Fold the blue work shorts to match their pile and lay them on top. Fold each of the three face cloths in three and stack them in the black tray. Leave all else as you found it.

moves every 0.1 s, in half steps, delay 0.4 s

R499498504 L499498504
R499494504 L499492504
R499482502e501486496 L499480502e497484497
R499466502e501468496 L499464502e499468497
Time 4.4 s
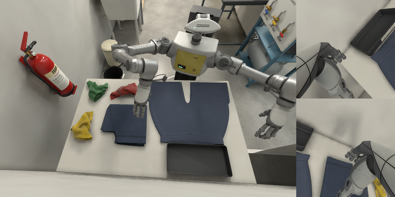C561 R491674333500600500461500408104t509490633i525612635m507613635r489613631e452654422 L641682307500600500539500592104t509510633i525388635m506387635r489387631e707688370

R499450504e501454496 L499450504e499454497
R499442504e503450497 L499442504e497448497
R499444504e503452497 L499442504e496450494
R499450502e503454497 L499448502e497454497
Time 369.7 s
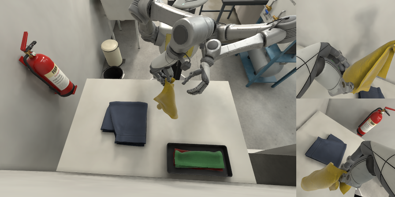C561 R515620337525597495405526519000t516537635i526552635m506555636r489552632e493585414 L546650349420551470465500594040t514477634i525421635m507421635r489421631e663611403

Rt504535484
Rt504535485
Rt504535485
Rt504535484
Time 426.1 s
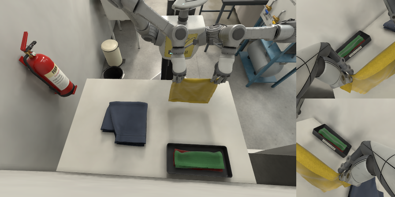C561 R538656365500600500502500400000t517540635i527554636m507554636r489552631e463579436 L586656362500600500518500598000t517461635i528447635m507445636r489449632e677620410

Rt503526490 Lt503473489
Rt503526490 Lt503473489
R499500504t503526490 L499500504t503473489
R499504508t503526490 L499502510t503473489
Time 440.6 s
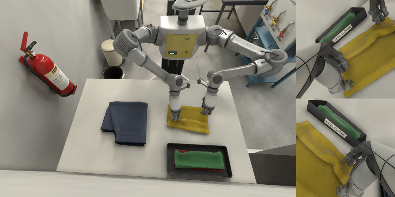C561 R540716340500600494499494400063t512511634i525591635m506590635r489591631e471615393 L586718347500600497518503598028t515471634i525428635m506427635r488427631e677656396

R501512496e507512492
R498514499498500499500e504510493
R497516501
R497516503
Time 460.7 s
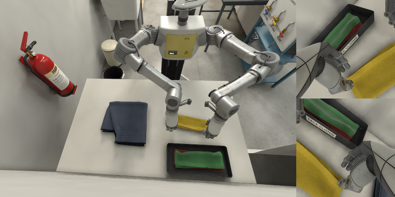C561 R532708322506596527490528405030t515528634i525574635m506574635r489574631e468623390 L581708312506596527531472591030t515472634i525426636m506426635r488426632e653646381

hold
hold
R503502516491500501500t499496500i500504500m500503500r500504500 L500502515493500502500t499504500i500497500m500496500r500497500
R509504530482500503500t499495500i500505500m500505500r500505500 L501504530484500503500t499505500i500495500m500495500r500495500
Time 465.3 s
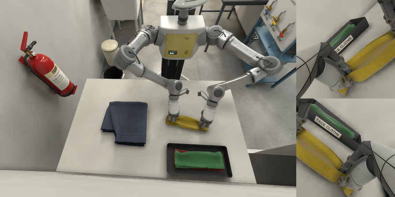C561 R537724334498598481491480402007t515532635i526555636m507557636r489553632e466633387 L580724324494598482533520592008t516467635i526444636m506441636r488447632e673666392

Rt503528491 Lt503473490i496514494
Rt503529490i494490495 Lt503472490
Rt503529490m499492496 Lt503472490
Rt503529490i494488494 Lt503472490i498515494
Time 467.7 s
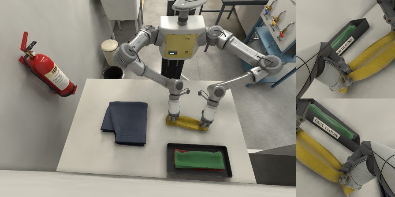C561 R537720333497598481490481402004t516534635i524553635m507555635r489552631e466629388 L580720323495598481534519592007t516466635i525446636m507442636r488447632e673662392

R501462490497498501500t503527490 L502462494496498499500t503472490
R501460490497496501500t503527490e501482515 L502460494496498499500t503472490
R502460488t503527490e499482516 L502460492497496501500t503472490
R500460487498496499500t503527490e500484515 L503462490497496501500t503472490e496478499
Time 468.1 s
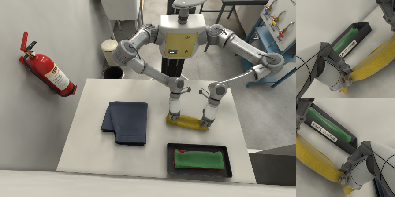C561 R537715332496598480491480402004t516534635i524553635m507555636r489552631e466625389 L581715323496598481533520592007t516466635i525446636m507442636r488447632e673658392

R501456484496496501500t503527490e501480509 L504456489t503472490
R503458484496496501500t503527490 L504456489496498499500t503472490
R504456480496496501500t503527490 L507456485496496501500t503472490
R508452475496496501500t503527490 L510452482496494501500t503472490
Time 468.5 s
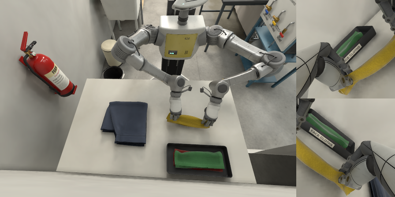C561 R537708330496598479492479403004t516534635i524553635m507555636r489552631e466622392 L581708321496598479532521592007t516466635i525446636m507441636r488447632e673656392

R509450471494496500500t503527490 L513450479496494501500t503472490
R510452470494494500500t503527490 L512450475494494500500t503472490
R509454465494494500500t503527490e514486502 L512454475494496500500t503472490
R510458463496494501500t503527490e518488502 L511458472494496500500t503472490
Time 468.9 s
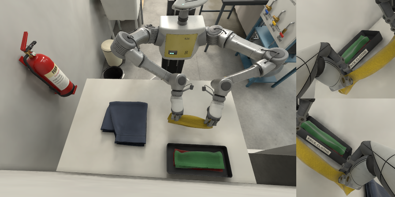C561 R538698325496597476495476403004t516534635i524553635m507555636r489552631e466617394 L582699318496597476529524593007t516466635i525445636m507441636r488447632e672649393

R511462466496496501500t503527490 L511462472496496501500t503472490
R509468465494496500500t503527490 L509468471496496501500t503472490
R508472463494496500500t503527490 L508472469496496501500t503472490
R506476460496496501500t503527490 L508474467494494500500t503472490
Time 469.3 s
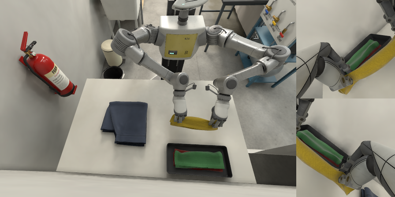C561 R541689318497596473499473404004t516534635i524553635m507555636r489552631e469613396 L585689312496596473526527593007t516466635i526445636m507441636r488447632e672646393

R506476460496496501500t503527490 L509476465t503472490
R507478458496496501500t503527490e518506489 L507478464496496499500t503472490e483492488
R505480458494496500500t503527490e521508488 L508480463496496499500t503472490e481494488
R505484459t503527490 L505484464496496501500t503472490e480500485
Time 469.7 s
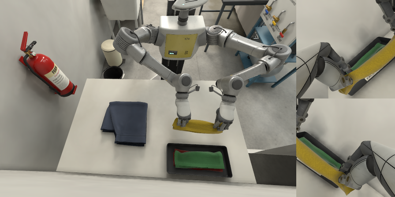C561 R543683310497595470501470405003t516534635i524553635m507555636r489552631e471613395 L587683305496595470523530593006t516466635i526445636m507441636r488447632e670644392

R503490465496496499500t503527490 L504488468496496501500t503472490
R501492471t503527490 L504490474t503472490m499510496
R502494482t503527490 L500494485t503472490
R500496494t503527490 L499496496498500499500t503472491
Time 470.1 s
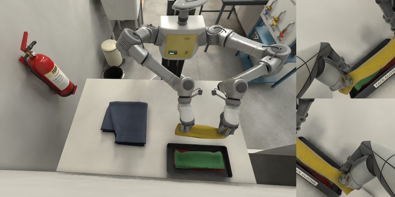C561 R544679301497594467504467406003t516534635i524553635m507555636r489552631e475614393 L589679297498595468520532593006t516466635i526445636m507441636r488447632e667643391

Rt503527490 Lt503472490
Rt503527490 Lt503472490i496515493
Rt503527490 Lt503472490i495516493m500510495
Rt503527490 L499498502t503472490
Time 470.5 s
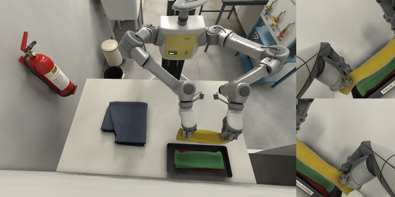C561 R545678295498594467505467406003t516534635i524553635m507555636r489552631e477616392 L590678292498594467519533592006t516466635i526445636m506442637r488447632e666643389

Rt503527490 Lt503472490
R497498503t503527490 Lt503471490
Rt503527490 Lt503471490
Rt503527490 Lt503471490
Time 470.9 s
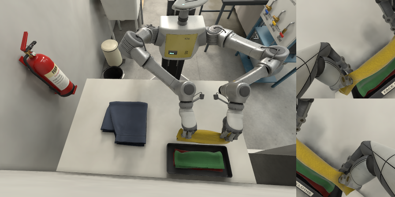C561 R545678295498594466505467406003t516534635i524553635m507555636r489552631e477616392 L590678292498594466519534592006t516465635i522445636m506442636r488447632e666643389

R497498501t503527490 Lt503471490
Rt503527490 Lt503471490
R497498501t503526490 L498496499t503471490
R497498491t503526490 L499498491t504471490
R497500478497500501500t503526491 L497498478t504471490
R495504465t503526491 L495502463t504471490
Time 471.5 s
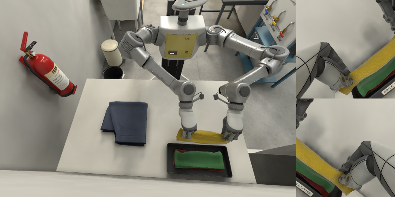C561 R545678295498594466505466406003t516534635i524553635m507555636r489552631e476616392 L590678292498594466519534592006t516466636i518445636m506443636r488448632e666643389

R494506454t503526491 L494506454498500499500t504471490
R493508449t503526491e528530479 L495510450t504471490
R493512449498498499500t503527491e529530480 L495512450496500501500t504471490
R494512452t503527490 L494512452t504471490
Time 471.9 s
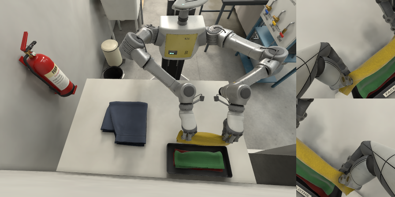C561 R545678290498594466505466406003t516534635i524553635m507555636r489552631e478618390 L589678288498594466519533592006t516466636i518445636m506443636r488448632e663644387

R493516456496500501500t503526490 L495516456t504471490
R494520460t503526490 L494520460t504471490e464518480
R493524462t503526491 L495524463496498499500t504471490e464520480
R495530465496500499500t503526491 L497528463t504471489e464526480
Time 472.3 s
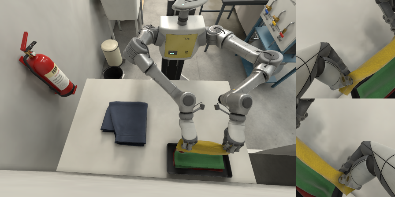C561 R544681280498594466506466406003t516535635i524553635m507555636r489552631e483623387 L589681277498594465519535592006t516466636i518445636m506443636r488448632e657647383

R494534467t503526491 L496534467t504471490e464530480
R495538471t503526491 L496536472497500501500t504471490
R495536477497500501500t503526491 L497536478496500501500t504471490
R497534489t503526491 L499536489t504471489
